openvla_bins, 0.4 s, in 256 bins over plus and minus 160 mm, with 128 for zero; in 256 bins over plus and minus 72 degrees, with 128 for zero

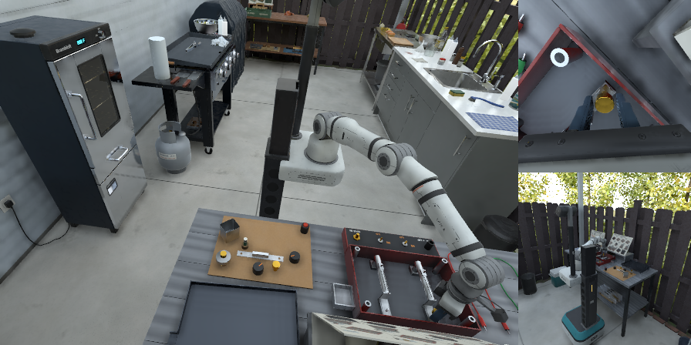R 534 420 819, -7 77 63, -73 39 -56, 34. Base. Camera 1726, 7 -77 -63

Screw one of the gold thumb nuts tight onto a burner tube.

128 128 128 134 60 72 80 128 128 128
